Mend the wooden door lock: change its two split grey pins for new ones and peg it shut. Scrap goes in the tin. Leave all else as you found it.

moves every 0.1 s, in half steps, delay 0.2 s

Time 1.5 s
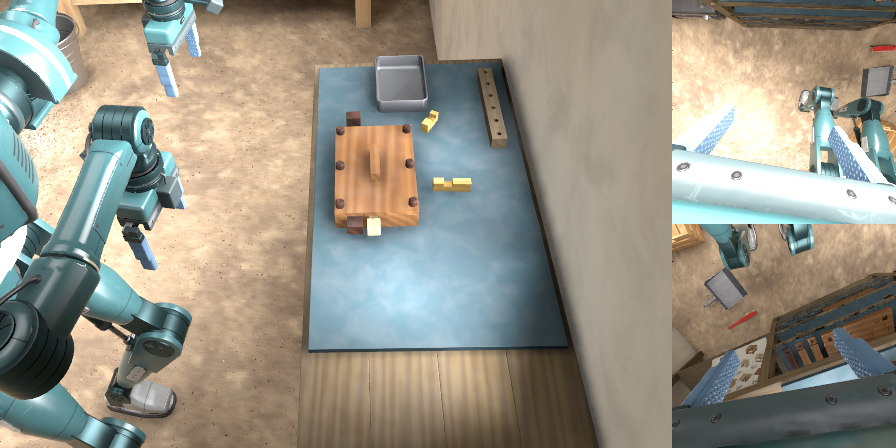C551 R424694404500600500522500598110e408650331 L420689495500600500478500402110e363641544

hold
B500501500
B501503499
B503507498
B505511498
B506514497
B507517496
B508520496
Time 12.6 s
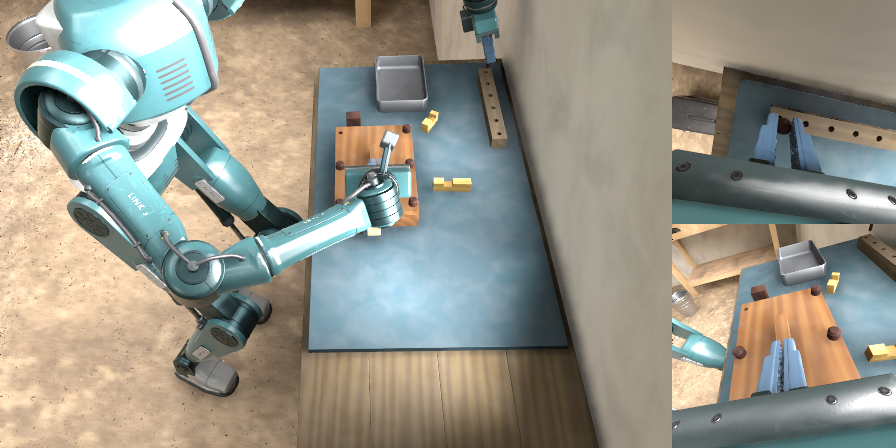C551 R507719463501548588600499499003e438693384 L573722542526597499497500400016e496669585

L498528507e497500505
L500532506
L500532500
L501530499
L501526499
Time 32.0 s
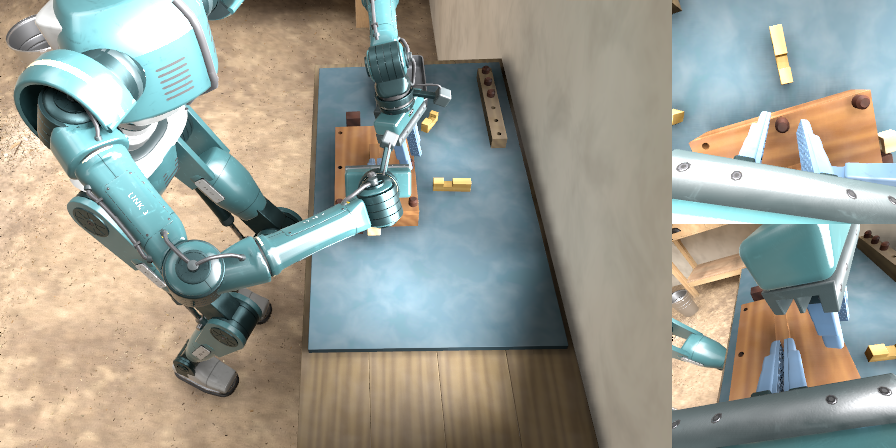C551 R507719463501548588600499499003e438692384 L524725468523597488450501413033e507672550

hold
L500512500499500501496
L500522500499500501475
L501518501
hold
hold
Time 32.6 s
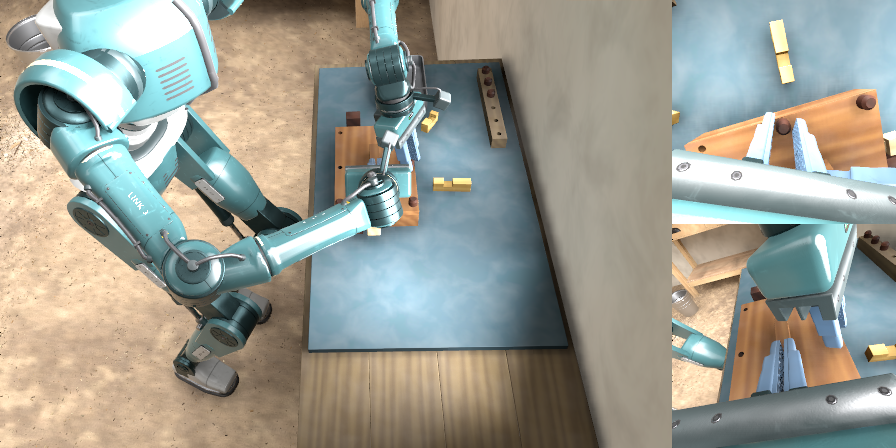C551 R507719463501548588600499499003e438692384 L524727468523597487450500413017e507673550

hold
L503496500
L503486500
L501476499
L503464500
L507456505
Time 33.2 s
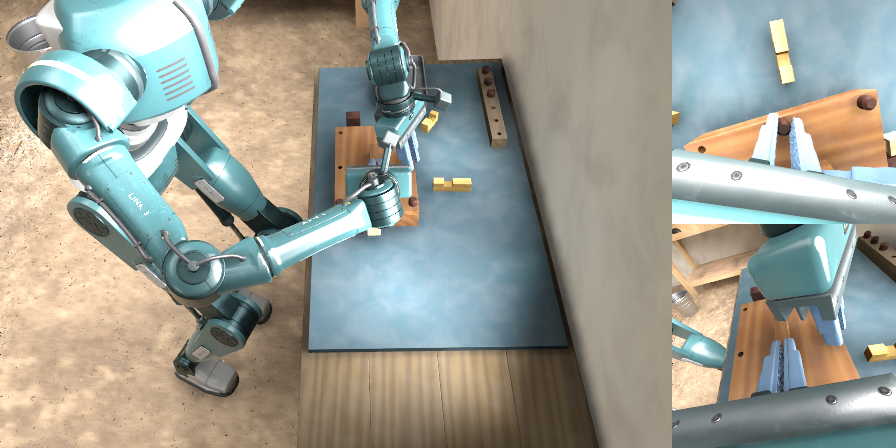C551 R507719462501548588600499499003e438692384 L524726468522597487450500413016e507673550

R496522498 L513460512500496500500
R499506499 L536474532500490500500
R499490496 L560482553500482500500e496484541
R497484481499504501500 L575490570499478501500e494484548
R497486460500510500500 L582494577500476500500
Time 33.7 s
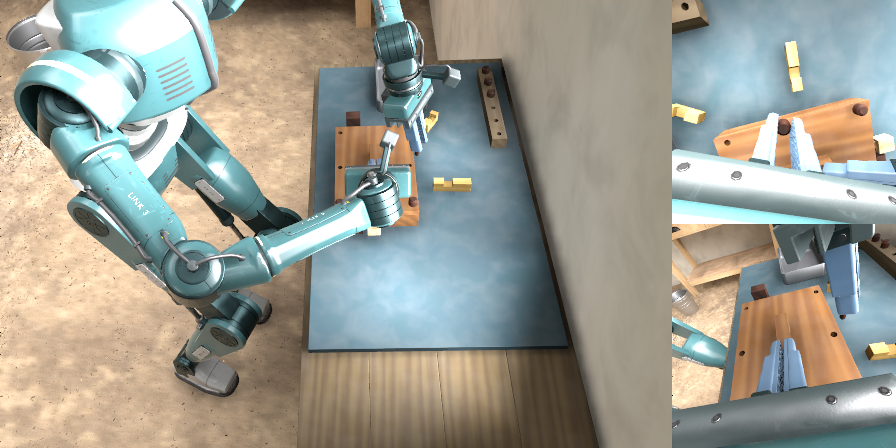C551 R507718462500550587600501499003e438691383 L532717475523597489457500410016e507668555

R496504432503516500500 L586498582500474500500
R495516416504518499500 L587504581500472500500
R495526427503514500500 L588510582500472500500
R496522453503510500500 L586514582501474499500
R499516477 L582518577501476499500
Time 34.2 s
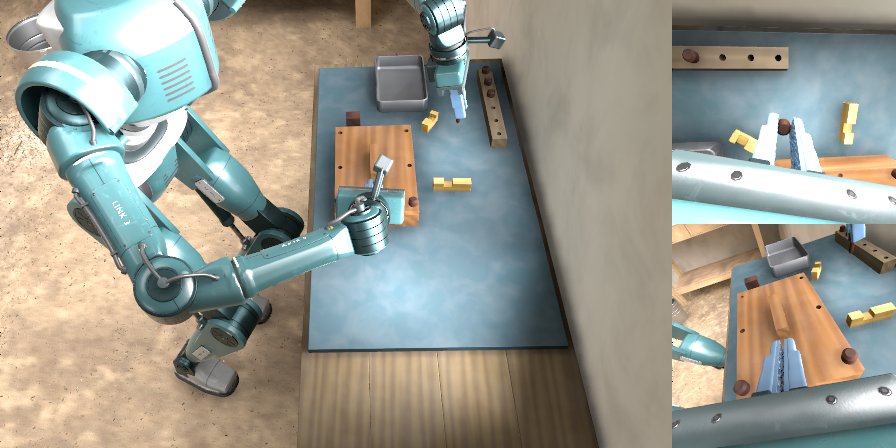C551 R505720444512548587599501486003e428692375 L557718498525597495483499402016e505668565

L574522571500478500500e500500503
L552526550500484500500
L531524529501490499500
L515516511
hold
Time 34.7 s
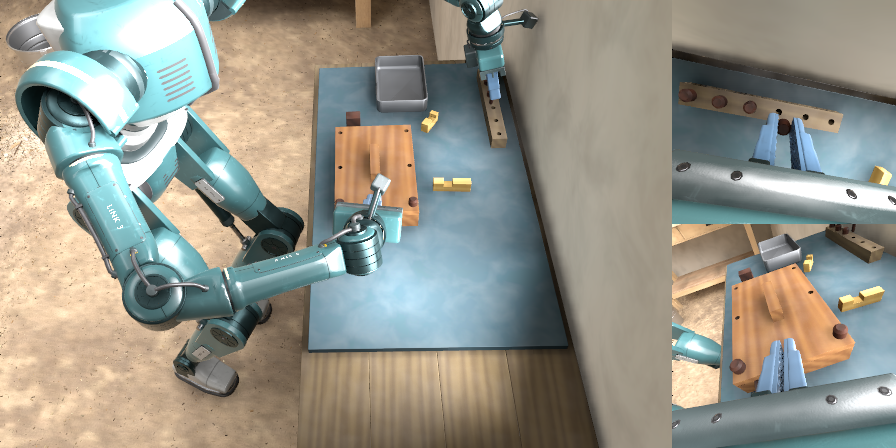C551 R505721443514547587599501484003e426693375 L572724513525597500498500400016e505669566

R500500500
hold
hold
hold
L497498500
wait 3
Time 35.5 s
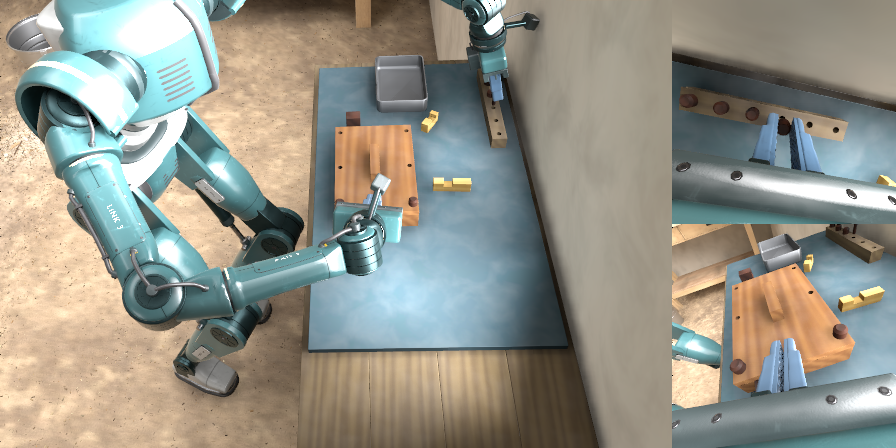C551 R505721442514547587599501484003e426693375 L572723512526597500498500400016e505669566

R500512500 L500510500
R497524500 L500520500
R497528500 L501526499
R499526501 L501526499
R497526500 L500526500
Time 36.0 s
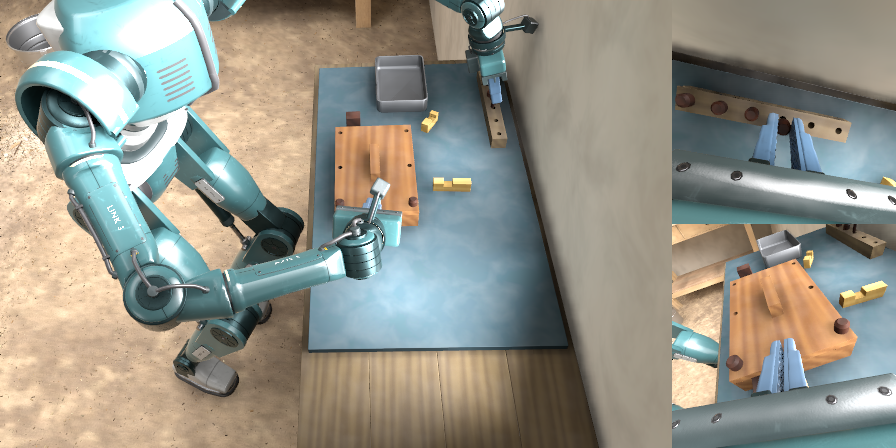C551 R505724443514546587599500484003e426694375 L572727512526597500498500400016e504671566

L500524500
R497526497 L501516499
L501506499499500501500
R496526498494500502500
hold
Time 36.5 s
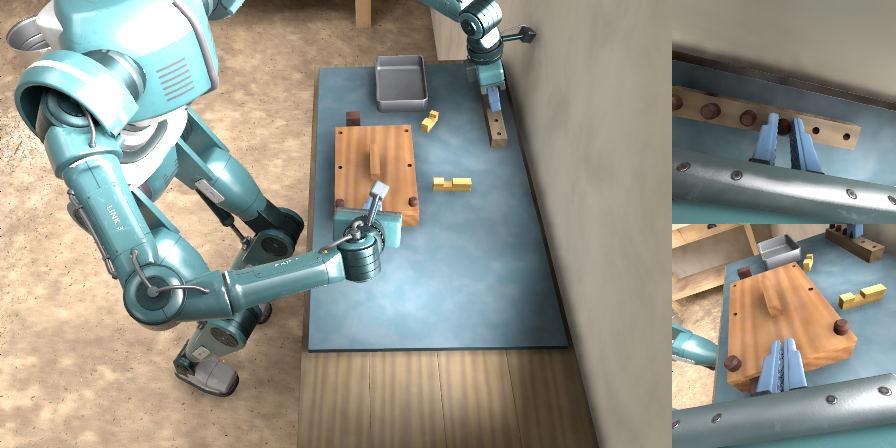C551 R505724443514545588599499484003e425695376 L572731512526597499498500400016e504673566

R497526497
Re501494499
hold
hold
L501502499
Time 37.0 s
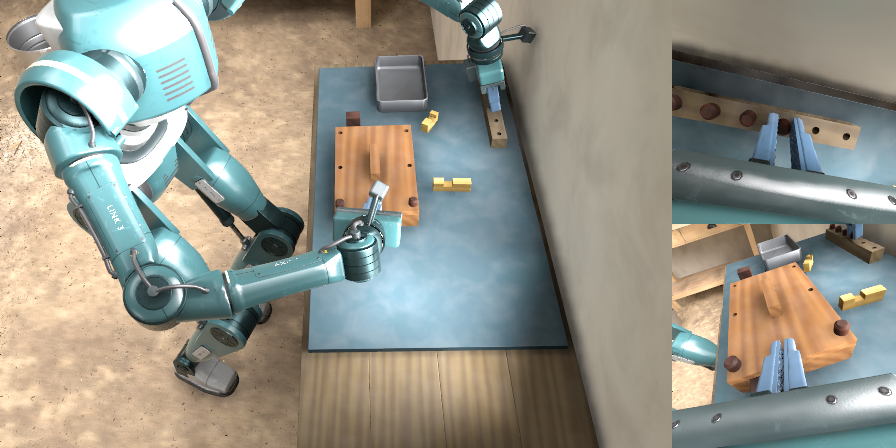C551 R506724443515545588599499484003e426694375 L572731512526597499498500400016e504673566

hold
hold
L501502499500500500512
hold
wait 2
L503492500500500500505
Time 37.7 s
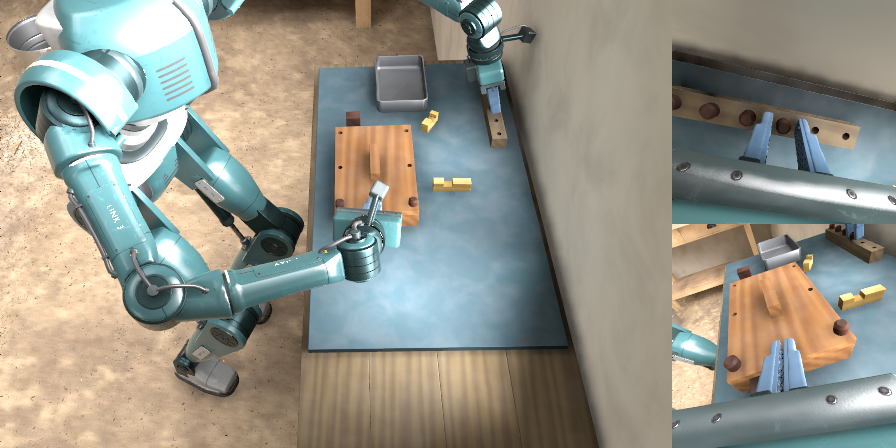C551 R506724443515545588599499484003e426694375 L572731512526597499498499400028e504673566

L501478499
L492468491500502500500
L477470477501506501500
L453474459501512501500
L430478439500518500500
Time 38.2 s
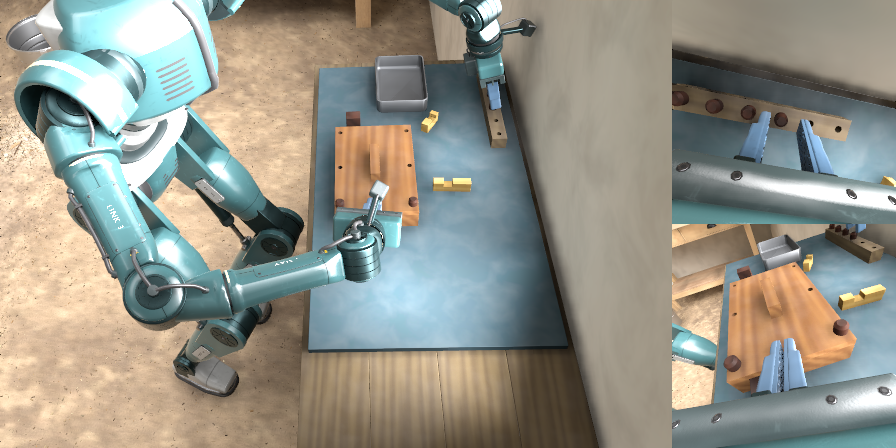C551 R506724443515545588599499484003e426694375 L569725510526597499496500400033e504670566

L417480427500522500500e501490499
L413484422501524501500e505486488
L409488421501524501500
L409492421500524500500
L409492421500524500500
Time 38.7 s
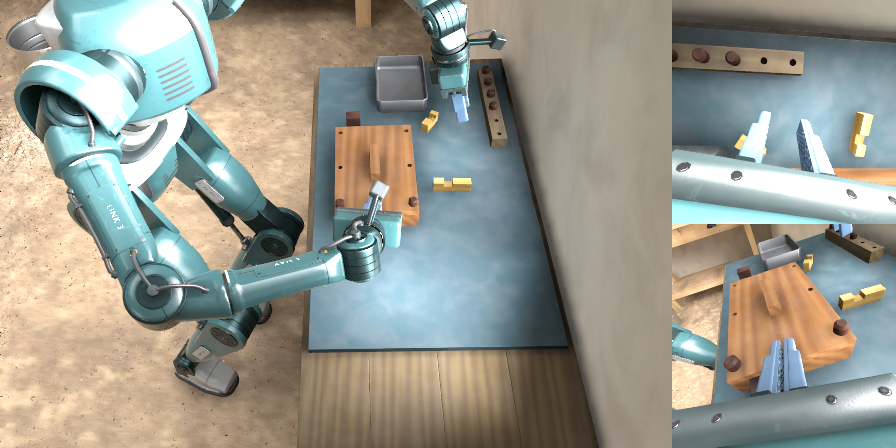C551 R506724443515545588599499484003e426694375 L547720491525597494476500403033e505668565

L409494421501524501500
L410494422501524501500
L409496421500524503500e508498440
L407500419499524501500e506498431
L409502421500524500500e503500428
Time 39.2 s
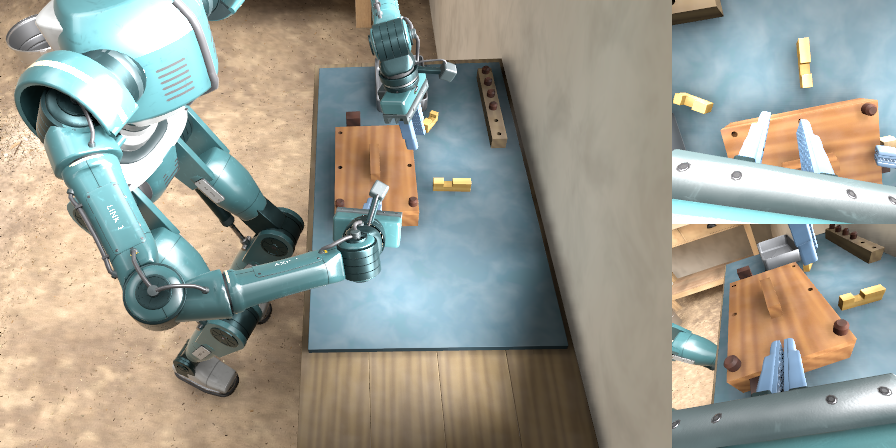C551 R506724443515545588599499484003e426694375 L519717468523597488453500412033e507669552

L409504421500524500500e499500421
L409508421501522501500
L418514428501520501500
L430520439499518501500
L453526459499514501500
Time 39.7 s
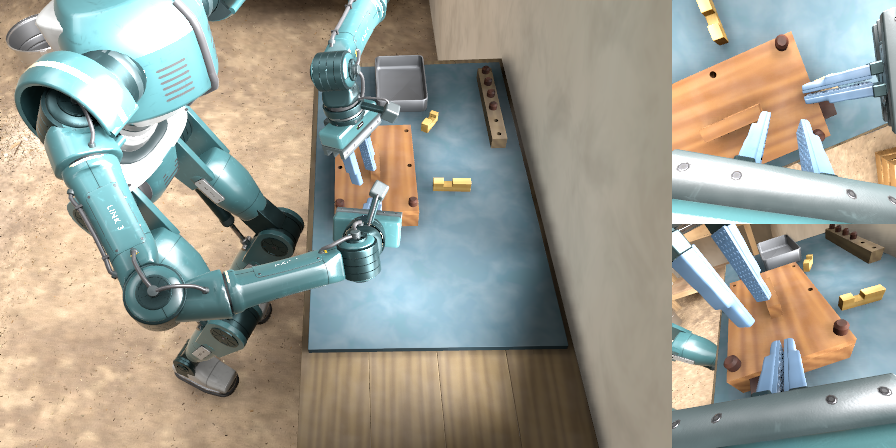C551 R505724443515545588599499484003e426694375 L494719448520597484436501423033e507669530

L480532480
L495528494
L501514499
hold
hold
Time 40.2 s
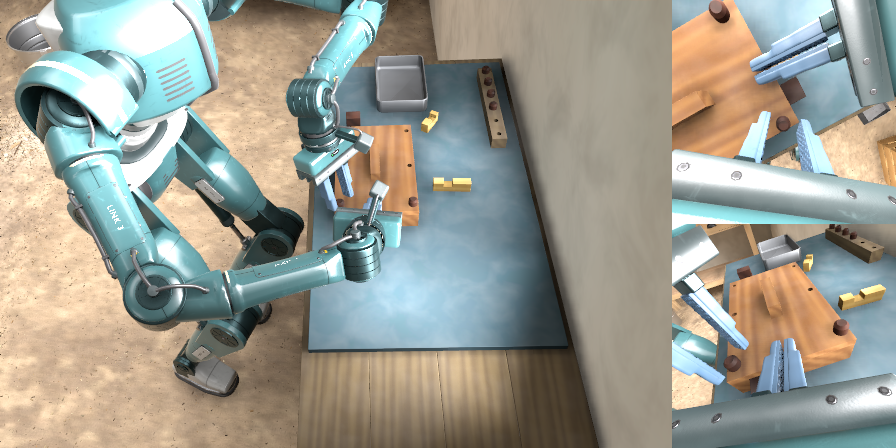C551 R506724443515545588599499484003e426694375 L490725444519597483433500426033e505673524

L501512499500500500496
L501520499500500500475
L501516499
hold
hold
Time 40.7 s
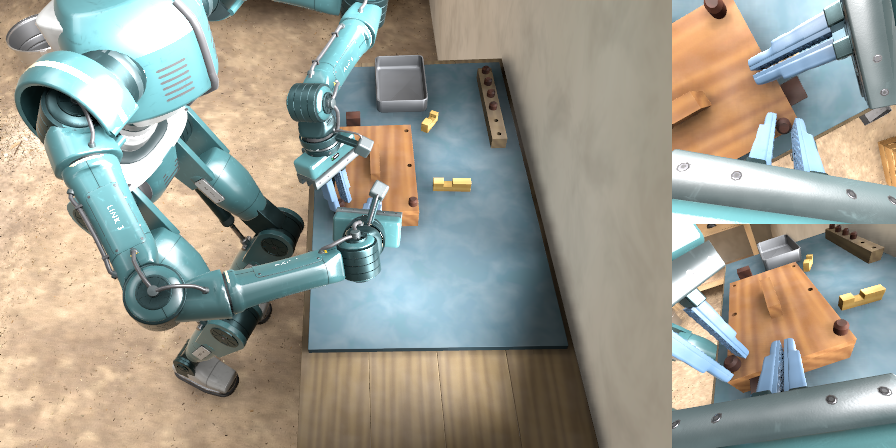C551 R505724443515545588599499484003e426694375 L490727444519597483433500426016e505674524

L501502499
L501494499
L501484499
L501472499
L503462500
L511454506e506468510
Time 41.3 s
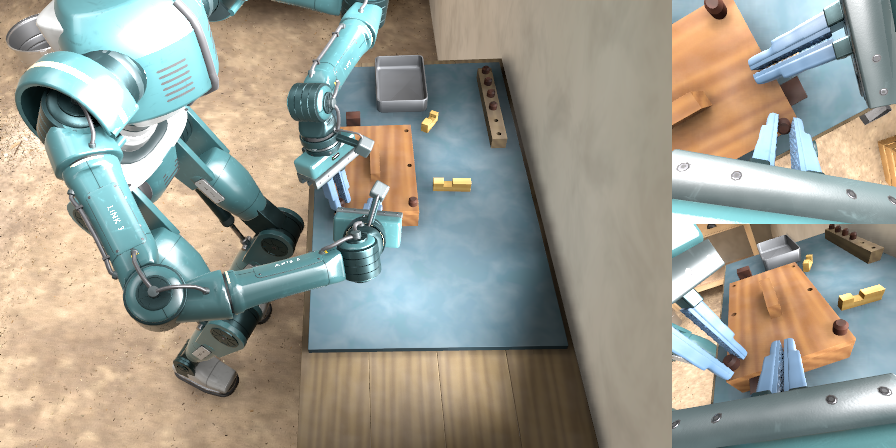C551 R506724443515545588599499484003e426694375 L490725444519597483433500426015e505673524

L526454517500494500500
L554460537500486500500
L582470556501480501500
L601482569501476501500
L605492573500474500500
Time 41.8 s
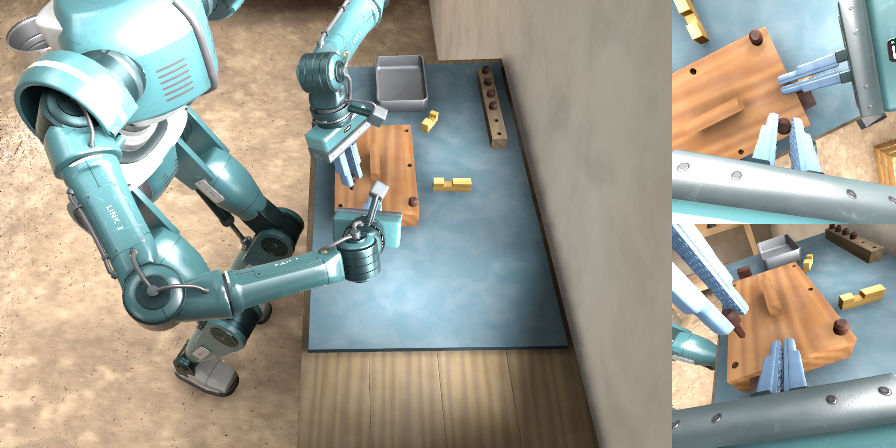C551 R505724443515545588599499484003e426694375 L501714451521597484439500420015e507667533

L605498573500474500500
L605504573500474500500e499494565
L605508573500474500500
L605510573500474500500
L605514573500474500500
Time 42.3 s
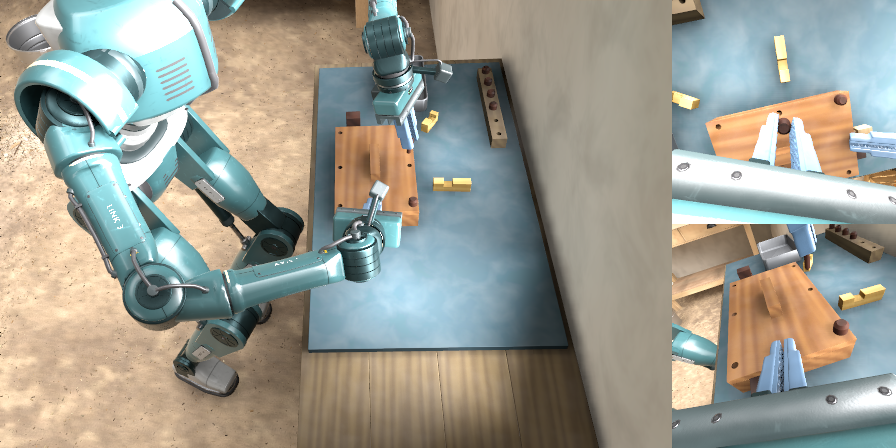C551 R506724443515545588599499484003e426694375 L529713471523597489460500408015e508666552

L603514572501474499500
L603518572501474499500
L602522570500474500500e498502513
L599526570500474500500e498500507
L591528564499478499500
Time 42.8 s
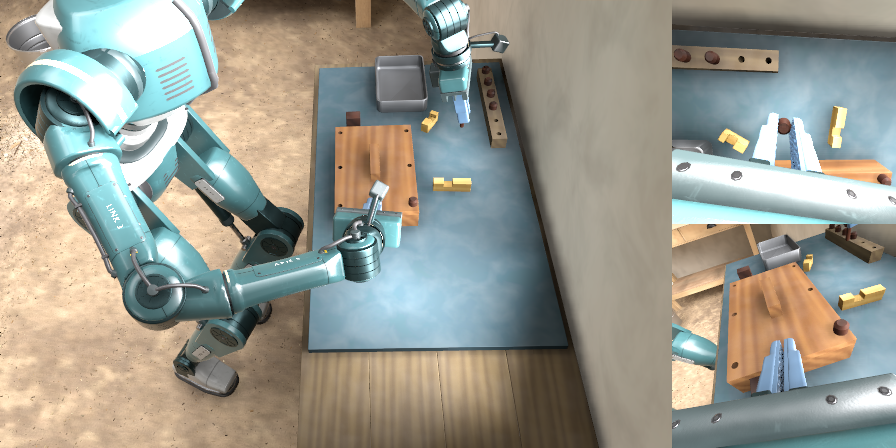C551 R506724443515545588599499484003e426694375 L556717491525597496484500401015e506668559

L565530544501484499500
L542528527501490499500
L521516511
hold
L500502497
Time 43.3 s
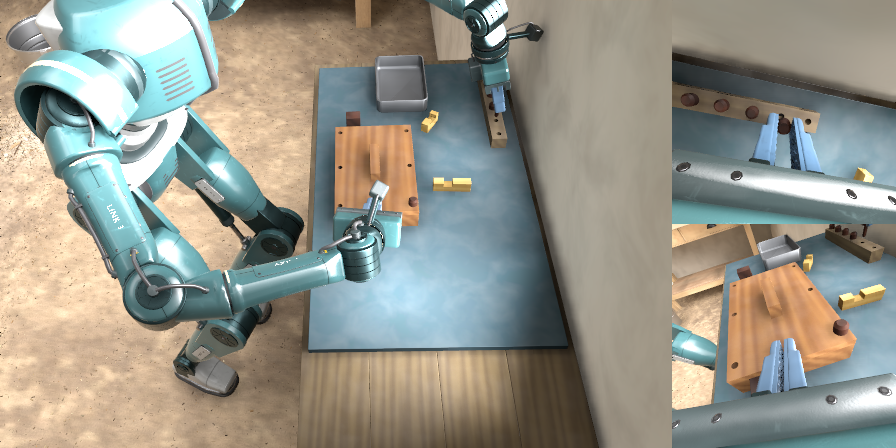C551 R506724443515545588599499484003e426694375 L572723503526597499497500400015e506669558

hold
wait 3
L501504499
hold
hold
hold
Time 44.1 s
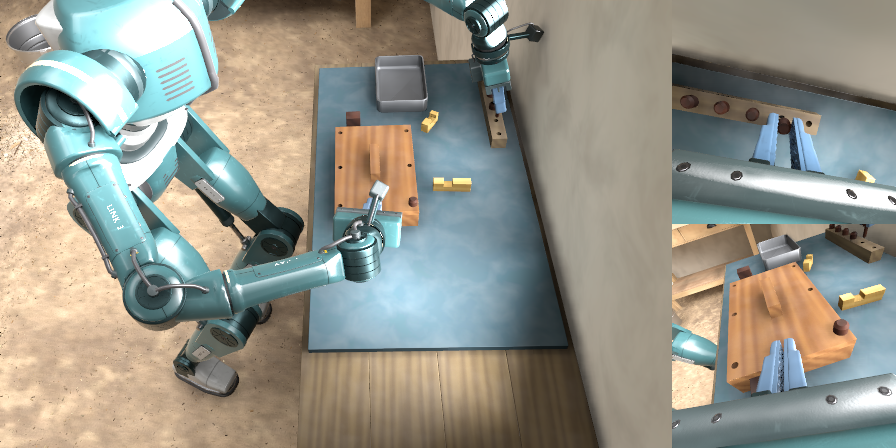C551 R506724443515545588599499484003e426694375 L572723502526597499497500400015e506670558

L501512499
L501524499
L503530500500498500500
L503528500
L501526499
L501524499
